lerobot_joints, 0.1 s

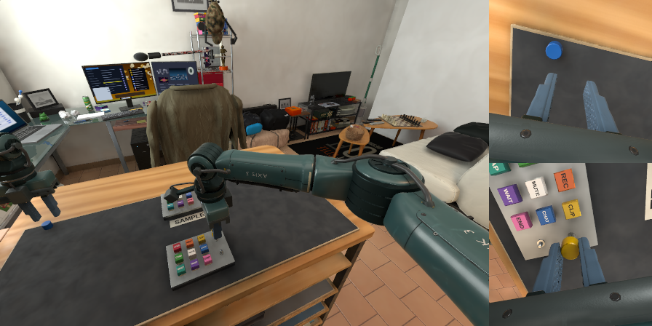R joints 87 -3 -93 71 -93 87 -41, 460 89 71, 1 -1 -100, 90 43 0, 21. L joints 95 63 -107 54 -80 82 15, 494 568 75, -1 0 -100, 43 -90 0, 34. Torso joints 363. Base. Camera 119 3 492, 84 3 -53, 3 -100 0
{"right_j1.pos": 86.6, "right_j2.pos": -3.1, "right_j3.pos": -92.7, "right_j4.pos": 70.9, "right_j5.pos": -92.8, "right_j6.pos": 86.7, "right_j7.pos": -41.3, "right_grip.pos": 19, "left_j1.pos": 95.2, "left_j2.pos": 63.0, "left_j3.pos": -107.3, "left_j4.pos": 53.8, "left_j5.pos": -80.5, "left_j6.pos": 81.7, "left_j7.pos": 15.0, "left_grip.pos": 31, "t1.pos": 362.6, "forward.pos": 0.0, "left.pos": 0.0, "turn_left.pos": 0.0}

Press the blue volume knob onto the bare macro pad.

{"right_j1.pos": 86.6, "right_j2.pos": -3.1, "right_j3.pos": -92.6, "right_j4.pos": 70.9, "right_j5.pos": -92.8, "right_j6.pos": 86.8, "right_j7.pos": -41.3, "right_grip.pos": 0, "left_j1.pos": 90.4, "left_j2.pos": 58.4, "left_j3.pos": -106.4, "left_j4.pos": 40.8, "left_j5.pos": -78.1, "left_j6.pos": 80.1, "left_j7.pos": 6.1, "left_grip.pos": 31, "t1.pos": 362.6, "forward.pos": 0.0, "left.pos": 0.0, "turn_left.pos": 0.0}
